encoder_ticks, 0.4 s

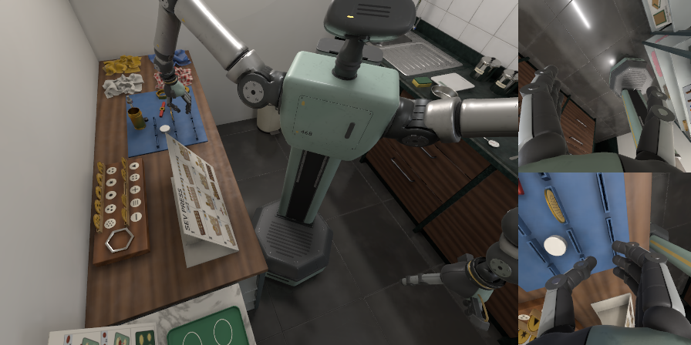R joints 15 130 -118 100 2 34 -45, -103 -671 915, -5 12 -99, -47 87 13, 23, tips 0 -21 145, 23 20 147, 0 20 146, -23 20 147. L joints -23 131 17 121 -59 25 -127, 435 372 1035, 0 0 -100, 0 -100 0, 126, tips 0 76 145, 23 -74 147, 0 -74 147, -23 -74 147. Torso joints 736. Base. Camera 730 -34 1706, -59 -16 -79, -32 95 4
2220,3528,700,3186,2075,2440,1532,23,0,-21,145,23,20,147,0,20,146,-23,20,147,1782,3540,2242,3426,1375,2336,602,126,0,76,145,23,-74,147,0,-74,147,-23,-74,147,736,0,0,2048

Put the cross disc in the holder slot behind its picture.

2252,3512,644,3176,2094,2428,1525,23,0,-21,145,23,20,147,0,20,146,-23,20,147,1782,3540,2242,3426,1375,2336,602,126,0,76,145,23,-74,147,0,-74,147,-23,-74,147,736,0,0,2048
